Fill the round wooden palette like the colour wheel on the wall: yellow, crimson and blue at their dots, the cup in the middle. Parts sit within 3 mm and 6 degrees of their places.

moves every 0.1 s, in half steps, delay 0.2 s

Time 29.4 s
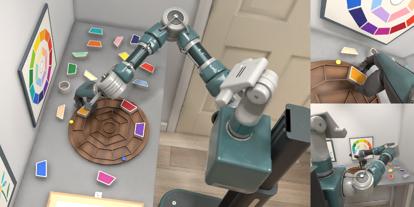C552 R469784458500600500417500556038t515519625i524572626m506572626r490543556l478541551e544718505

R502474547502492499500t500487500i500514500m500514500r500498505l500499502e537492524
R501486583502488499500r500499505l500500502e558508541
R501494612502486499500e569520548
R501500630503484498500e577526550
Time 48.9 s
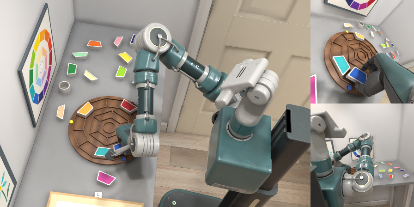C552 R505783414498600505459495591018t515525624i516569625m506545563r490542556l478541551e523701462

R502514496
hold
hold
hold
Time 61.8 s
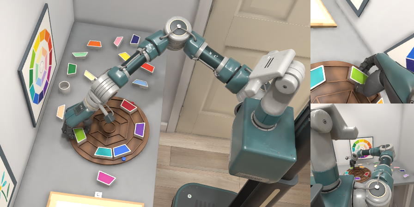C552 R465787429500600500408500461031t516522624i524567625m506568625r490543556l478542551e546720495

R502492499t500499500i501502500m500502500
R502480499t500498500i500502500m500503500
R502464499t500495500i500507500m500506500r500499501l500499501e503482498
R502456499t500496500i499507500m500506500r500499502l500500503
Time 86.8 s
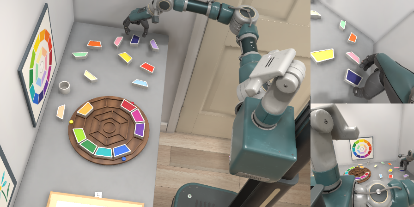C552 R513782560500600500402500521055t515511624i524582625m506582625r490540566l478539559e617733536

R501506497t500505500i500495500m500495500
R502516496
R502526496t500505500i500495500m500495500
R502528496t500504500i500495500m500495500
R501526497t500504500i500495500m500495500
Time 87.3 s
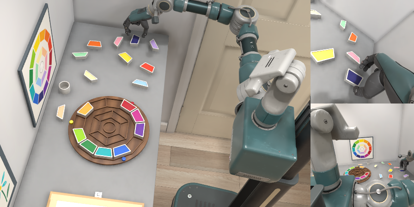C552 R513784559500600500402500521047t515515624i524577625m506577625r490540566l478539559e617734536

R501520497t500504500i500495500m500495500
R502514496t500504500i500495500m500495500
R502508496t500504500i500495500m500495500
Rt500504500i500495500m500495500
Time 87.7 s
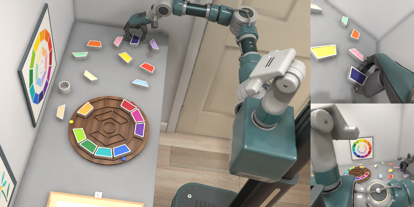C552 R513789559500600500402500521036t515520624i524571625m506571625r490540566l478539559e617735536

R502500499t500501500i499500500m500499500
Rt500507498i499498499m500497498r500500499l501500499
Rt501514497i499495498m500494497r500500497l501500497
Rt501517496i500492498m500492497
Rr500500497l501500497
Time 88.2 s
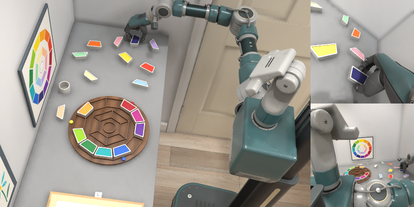C552 R513790559500600500402500521031t515522624i523569625m506568625r490540565l479539559e617735536

Rr500500497
R501490494l500500498
R502478489500496500500r500500497l500500498
R502460470500486500500
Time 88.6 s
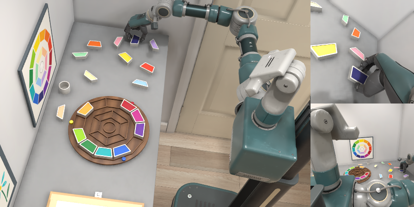C552 R513790559500600500402500521030t515523624i524568625m506568625r490540561l479539555e617735536

R502446448500472500500t501516496r500501497l500501498
R501446413500450500500
R502454385500434500500
R503472365500424500500i499492498r499501499l500501499
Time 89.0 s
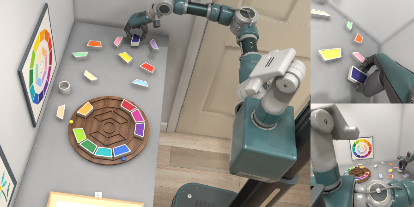C552 R513784554500600500401500512030t515523624i524568625m506568625r490540558l479540553e618734536

R503486357500420500500e477484498
R504496355500418500500
R502496356500418500500r500502499l500501499
R505500356499418498500
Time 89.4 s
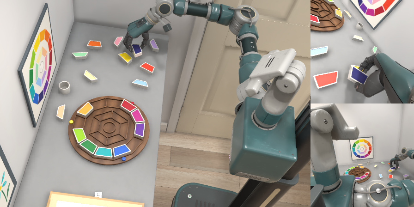C552 R513777525500600500410500456030t515523624i524568625m506568625r490541557l478541552e614732536

R502500356497418499500e431474490
R502500356497418499500
R502500356498418501500
R505500356500420500500
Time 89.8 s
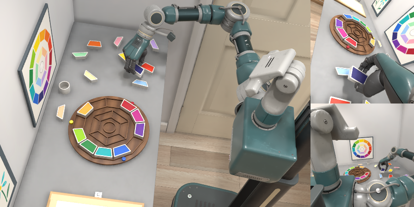C552 R513777496500600500449500414030t515523624i524568625m506568625r490543556l478542551e600727534

R503500357499420498500e390482459
R503500357499420498500e384480446
R502500359497420499500e380486432
R503498360498420501500e381494419
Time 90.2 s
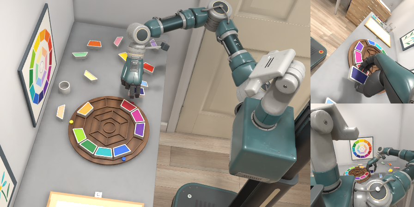C552 R513777467500600500505500400030t515523624i524568625m506568625r490543556l478542551e578723525

R503498360498420501500e381496403
R503502367500424500500e388502393
R503508379500432500500e405506393
R502510411500450500500e432510413
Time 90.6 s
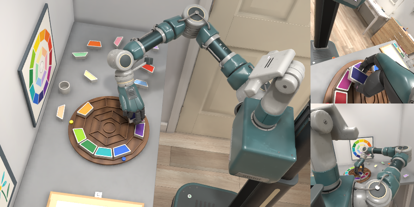C552 R513777438500600500558500419030t515523624i524568625m506568625r490543556l478542551e554721506

R504510443498468501500e461506444
R503506475498486501500e483504473
Re493502490
hold
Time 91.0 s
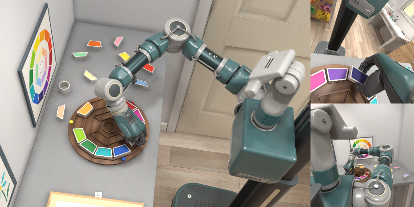C552 R514779422500600500581500442030t515523624i524568625m506568625r490543556l478542551e544722493

hold
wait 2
R502500499
hold
hold
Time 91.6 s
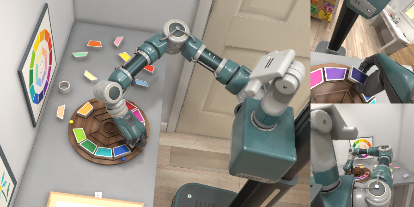C552 R514780422500600499581500442030t515523624i524568625m506568625r490543556l478542551e544722493

hold
R500510500
R500520500
R500528500
R502526499
R503520498
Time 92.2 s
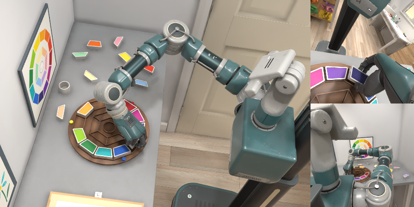C552 R513782422500600499581500442030t515523624i524568625m506568625r490543556l478542551e544725493

R502512499
R501506497
hold
hold
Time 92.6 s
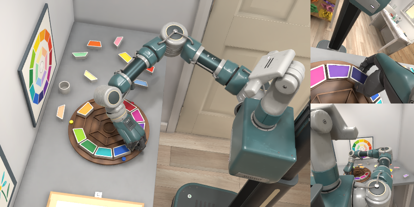C552 R514786422500600500581500442030t515523624i524568625m506568625r490543556l478542551e544726493

hold
R502500499t502512498i499494499m499494499
Rt501504500i500498500m500498500
Rt500499500i500501500m500501500
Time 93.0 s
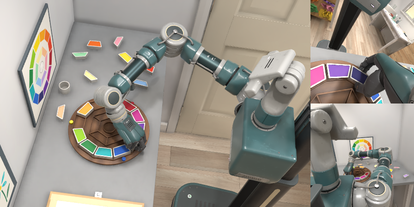C552 R513786422500600500581500442030t515523624i524568625m507568625r490543556l478542551e544727493

Rt500499500
R501492497t500498499i500501499m500501499
R501480497t500498500i500502500m500502500
R502466499t500495500i500506500m500506500r500499501l500499501
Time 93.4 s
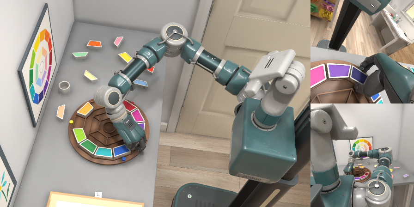C552 R513787422500600500581500442034t515522624i524570625m506570625r490543556l478542551e544726493

R502458503502502499500t500496500r500499502e506476501
R504464521502510499500m500504500r500498506l500499504e516476518
R505474542500522500500t500499500r500499504l501497505
R507488577500536500500i500501500l501498505
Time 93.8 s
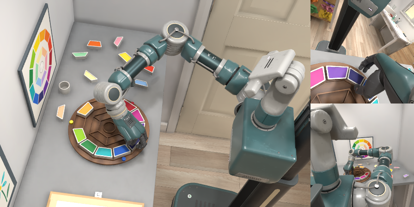C552 R513780423500600500581500441043t515517624i524576625m506576625r490542557l478541552e545722495

R508494604500548500500r500498503l501499504e577500593
R509500621500556500500r500498503e594502599
R511500624500560500500r500499503e602506591
R509500625502560499500l500500501e604512580
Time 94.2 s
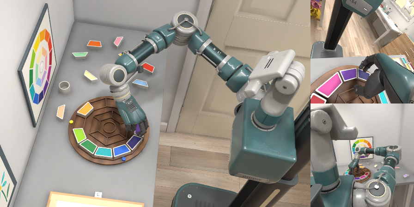C552 R514777437500600500565500424045t515517624i524577625m506577625r490540562l478539557e555722507

R509498625502560499500r500501501e607512569
R508500626503560501500r500501501e603514557
R508502626501560502500r500501501e602518548
R508510619500556500500e590522537
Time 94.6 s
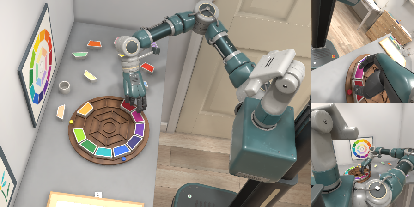C552 R516777467500600500522500403045t515517624i524577625m506577625r490540565l478539559e582724527

R507518607500550500500
R506520579502538499500
R504516550502524499500
R501508521
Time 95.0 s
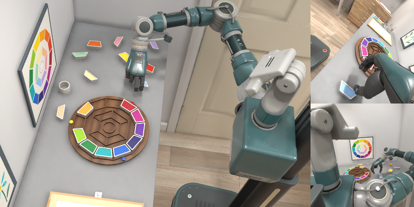C552 R517780492500600499484499401045t515517624i524577625m506577625r490540566l478539559e598729534

R500502504501504502500
hold
hold
hold
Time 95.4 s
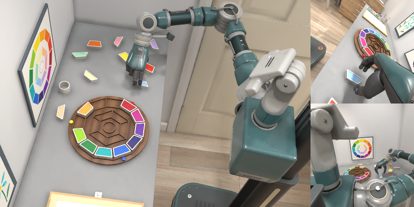C552 R518782496500600500476500403045t515517624i524577625m506577625r490540566l478539559e600730534

hold
R502508496t500505500i499495500m500495500
R502518496
R503526498i500496500m500495500
R502526499t500503500i500496500m500495500
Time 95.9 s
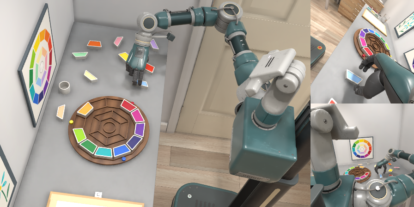C552 R518783496500600500476500403040t515519624i524574625m506574625r490540566l478539559e600730534

R502524499t500503500i500496500m500495500
R501522497i500496500m500495500
R502516496t500503500i500496500m500495500
R502510496500498500500t500503500i500496500m500495500
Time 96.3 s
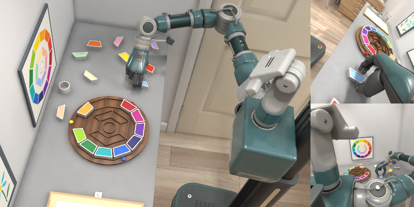C552 R518788496500600500476500403030t515523624i523569625m506568625r490540566l478539559e600732534

Rt500503500i500496500m500495500
Rt500503500i500496500m500494499
Rt500499500i500496500m500500499
Rt500501500i500501500m500499499
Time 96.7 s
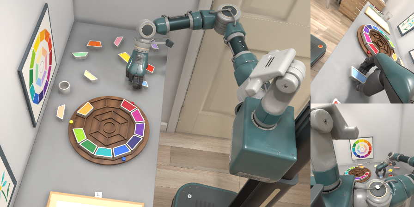C552 R518790496500600500477500403023t515525624i524564625m506562626r490540566l478539559e599732534

Rt500508498i500498499m500496498r500500499
Rt501515497i499495499m499493498r500500497l501501498
Rt501518496i499492498m499491497
Rr500500497l501501497
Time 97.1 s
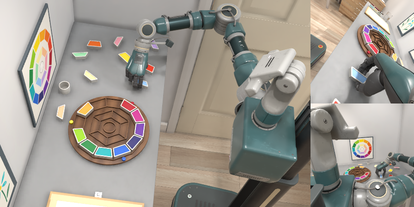C552 R518790496500600500477500403021t515526624i524563625m507562625r490540565l478539559e599732534

Ri499492497m500490496r500500497
Rt501517495l500500498
Rr500500497l500500498
hold
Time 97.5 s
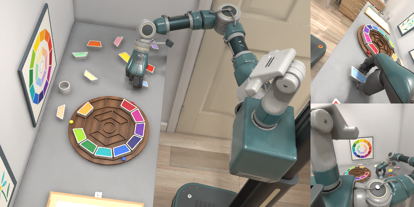C552 R518790496500600500477500403020t516527624i524562625m507561625r490540561l479540556e599732534

Rr500501497l500501498
R502498499
R501490497l500501498
R500480493r499501498l500501498
R495462477500494500500e485484495
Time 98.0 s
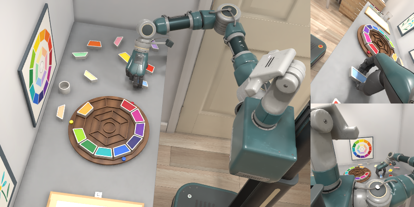C552 R518790496500600500477500403020t516527624i524562625m507561625r490541558l478541553e599732534

R488448455500488500500e470476491
R477444424502480499500e446470483
R470456398502472499500e426472474
R465472382500468500500e410474463
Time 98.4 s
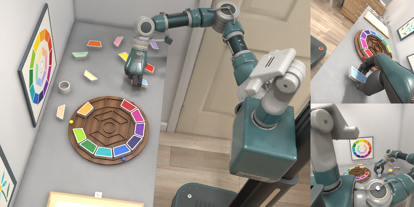C552 R515781488500600500485500401020t516527624i524562625m507561625r490542556l478542551e593728532

R463486376500466500500e404480455
R463496376500466500500e400484445
R463498376498466501500e399490436
R463500376498468501500e401496428
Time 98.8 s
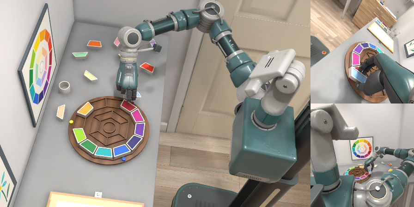C552 R507777463501600500508500400020t516527624i524562625m507561625r490542556l478542551e573723523

R464500378498468501500e406500420
R467504383500468500500e411506414
R469508394500472500500e424508416
R477510420500480500500
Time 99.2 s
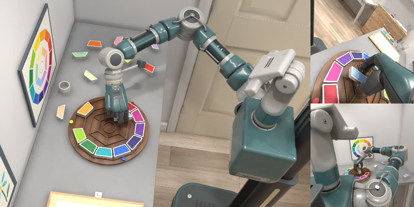C552 R499778438501600500531500405020t516527624i524562625m507561625r490542556l478542551e554722506

R486510449499486503500
R495506477
hold
hold
